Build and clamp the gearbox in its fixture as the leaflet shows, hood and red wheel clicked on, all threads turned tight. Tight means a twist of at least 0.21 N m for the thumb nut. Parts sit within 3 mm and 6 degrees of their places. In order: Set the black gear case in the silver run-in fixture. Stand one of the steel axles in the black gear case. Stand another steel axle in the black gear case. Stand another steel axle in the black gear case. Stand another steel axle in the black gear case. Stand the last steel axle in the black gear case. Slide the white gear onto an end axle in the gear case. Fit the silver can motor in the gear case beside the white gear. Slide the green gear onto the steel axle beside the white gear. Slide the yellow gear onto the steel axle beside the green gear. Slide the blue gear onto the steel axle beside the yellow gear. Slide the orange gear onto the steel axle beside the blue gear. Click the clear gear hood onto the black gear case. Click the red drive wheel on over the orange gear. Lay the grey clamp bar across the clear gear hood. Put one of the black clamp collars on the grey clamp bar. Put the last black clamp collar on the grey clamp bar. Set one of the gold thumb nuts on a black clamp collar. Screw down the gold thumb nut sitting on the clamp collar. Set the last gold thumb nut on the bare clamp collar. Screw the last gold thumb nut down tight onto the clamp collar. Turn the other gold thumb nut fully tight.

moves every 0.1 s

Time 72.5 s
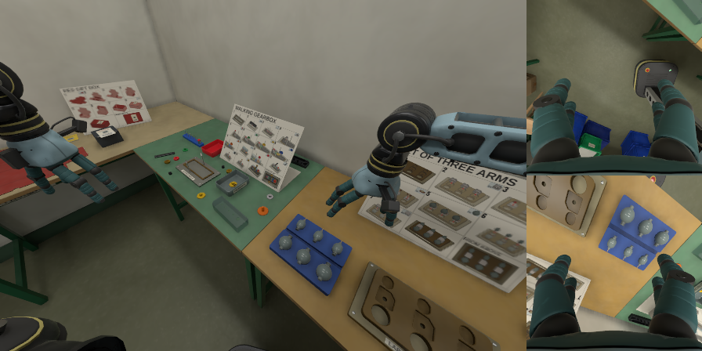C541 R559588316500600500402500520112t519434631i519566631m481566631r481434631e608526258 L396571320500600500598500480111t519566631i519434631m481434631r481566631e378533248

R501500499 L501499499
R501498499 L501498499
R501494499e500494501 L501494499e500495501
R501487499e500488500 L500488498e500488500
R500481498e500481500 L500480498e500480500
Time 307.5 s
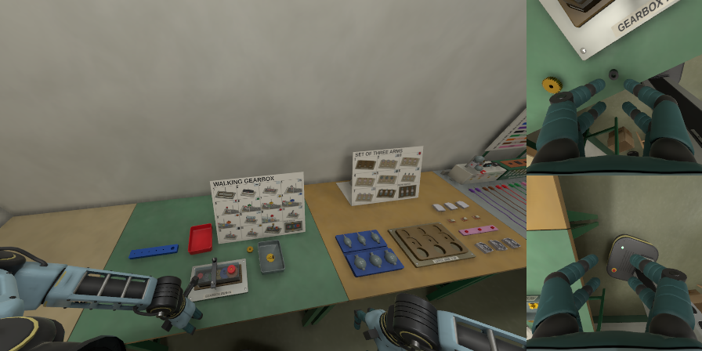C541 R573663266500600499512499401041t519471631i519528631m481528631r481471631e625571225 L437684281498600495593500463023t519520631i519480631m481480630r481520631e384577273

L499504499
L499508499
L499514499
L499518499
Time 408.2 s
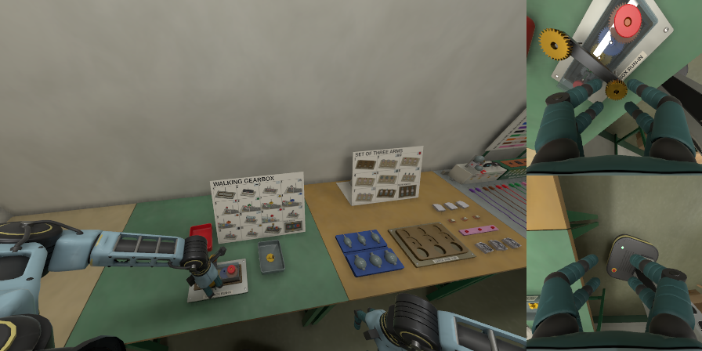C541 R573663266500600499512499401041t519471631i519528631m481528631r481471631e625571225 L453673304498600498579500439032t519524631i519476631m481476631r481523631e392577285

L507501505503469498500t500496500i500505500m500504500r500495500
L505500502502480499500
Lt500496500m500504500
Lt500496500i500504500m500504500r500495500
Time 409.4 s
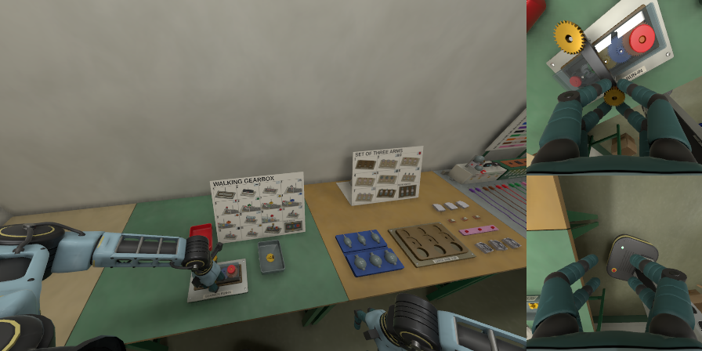C541 R572663266500600499512499401041t519471631i519528631m481528631r481471631e625571225 L454673305500600500591500458005t519511631i519489631m481489631r481510631e392578285

Lt500501500i500499500m500504500r500501500
Li500499500m500504500r500501500
Lt500494498i500510496m500508497r500490496
Lt500482492i500526486m500522487r500473485
Lt500477488i500533479m500529480r500466478
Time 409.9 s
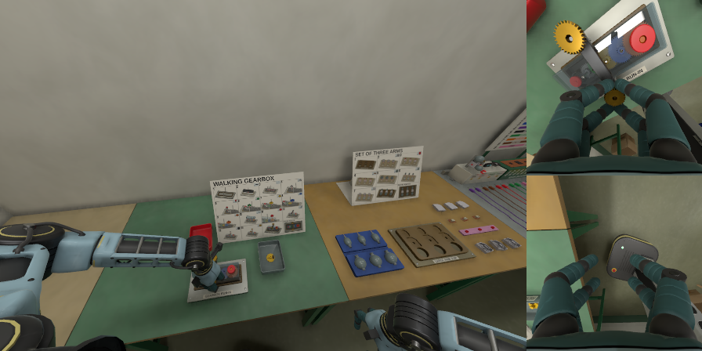C541 R573663266500600499512499401041t519471631i519528631m481528631r481471631e625571225 L454673305500600500591500458000t520505629i519493630m481494630r481505630e392578285

Lm500528481r500470480
Lt499481488i500533476m500531477r500467475
Lt499479486i500536472m500534473r500464471
Lt499501503i500502501m500501502r500499501
hold
Lt499500502i500503501
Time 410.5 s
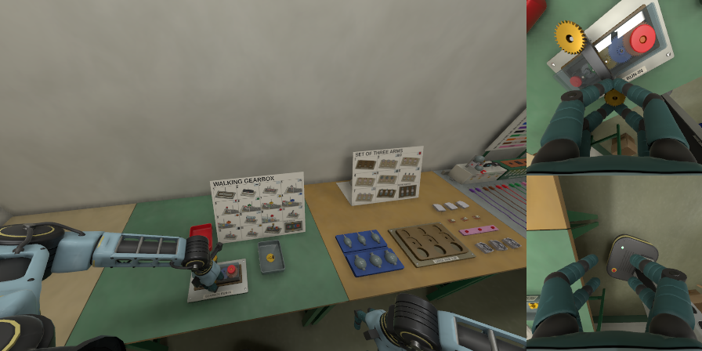C541 R573663266500600499512499401041t519471631i519528631m481528631r481471631e625571225 L454673305500600500591500458000t520505631i519491632m481493631r481507631e392578285

L500500499500503500500t499492495i500517491m500515491r500484491
L500501499500509500500t498482487i500532477m500531477r500468477
L500501499500513500500t498474480i500542463m500540464r500459463
L500500499500516500500m500539465r500459464
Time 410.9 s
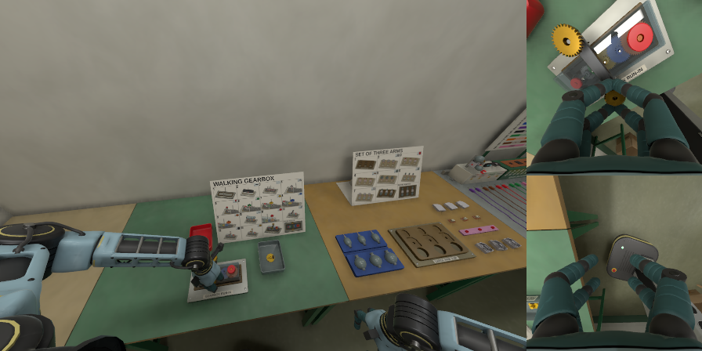C541 R573663266500600499512499401041t519471631i519528631m481528631r481471631e625571225 L454673305500600500588500452000t520503628i519493631m481496630r481505631e392578285

L500499499500517500500i500541465
L500499499500518499500t499476483m500538466e502496504
L500499499501518499500
L500499499501518499500
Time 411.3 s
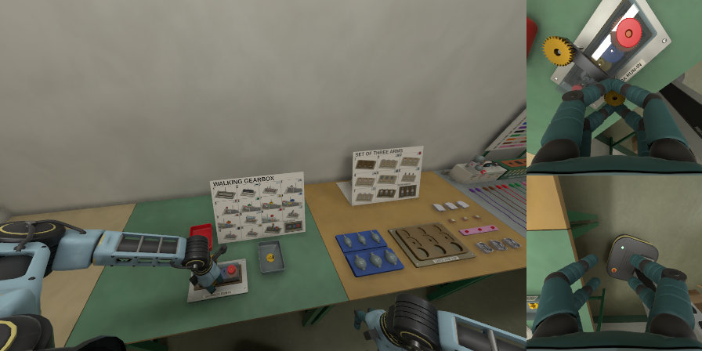C541 R573663266500600499512499401041t519471631i519528631m481528631r481471631e625571225 L454673305500600500577500436000t520501628i519493631m481496630r481506631e392577286

L500499499501516500500
L501499499500513500500m500536468
L501499498500510500500t498477484
L501499499500508500500
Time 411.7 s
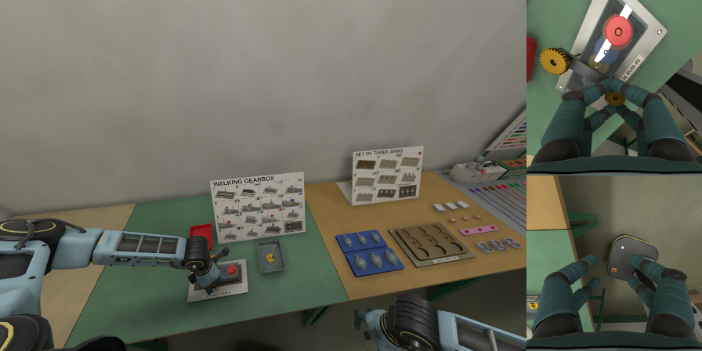C541 R573663266500600499512499401041t519471631i519528631m481528631r481471631e625571225 L454673305500600500566500425000t520501628i519493631m481499628r481505631e393576286

L501499499500507500500
L501499498500506500500m500533470r500459463
L501499498500508500500
L501499498500512500500i500542464
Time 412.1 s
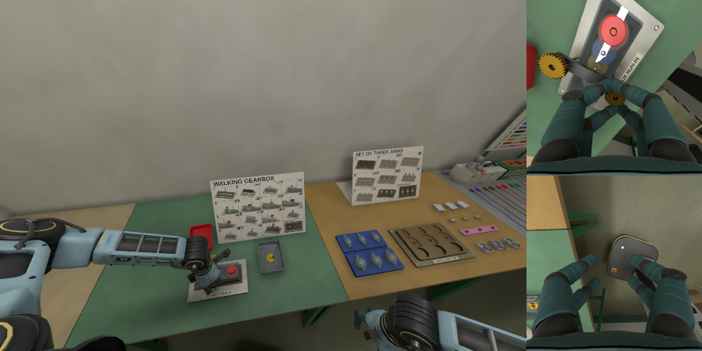C541 R573663266500600499512499401041t519471631i519528631m481528631r481471631e625571225 L454673305500600500560500420000t520501627i519492631m481501628r481507632e393576286

L501499498500513500500r500458462
L501499498500511500500
L501499498500509500500
L500499498500507500500
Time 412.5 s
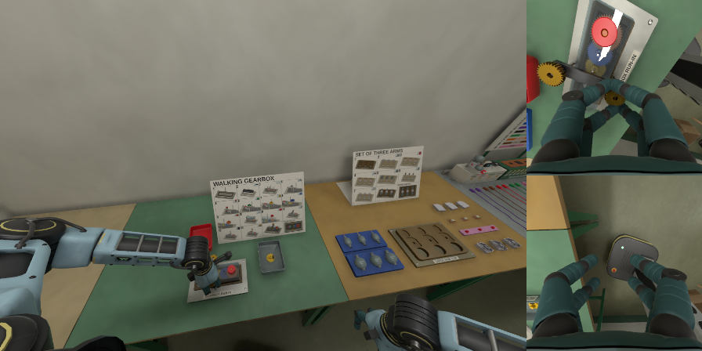C541 R573663266500600499512499401041t519471631i519528631m481528631r481471631e625571225 L454673305500600500551500414000t520500627i519492631m481501627r481508632e393576287

L500499499500507500500m500532471r500456461
L500499499500506500500t498481486
L500499499500508500500
L500499499500512500500
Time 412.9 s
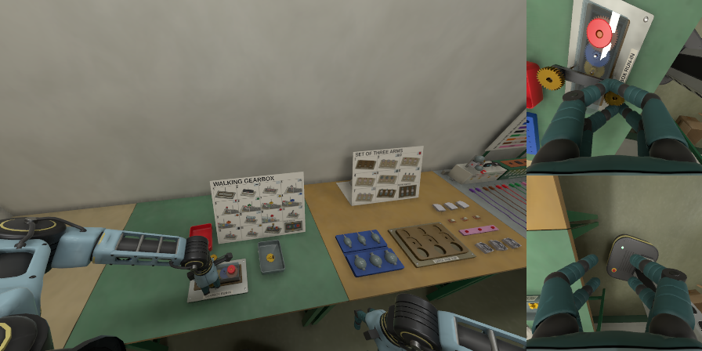C541 R573663266500600499512499401041t519471631i519528631m481528631r481471631e625571225 L454673305500600500544500410000t520498626i519492632m481501627r481508632e393576287

L500499499500513500500i500542463
L500499499500512500500
L500499499500509500500
L500500499500500500500m500531472
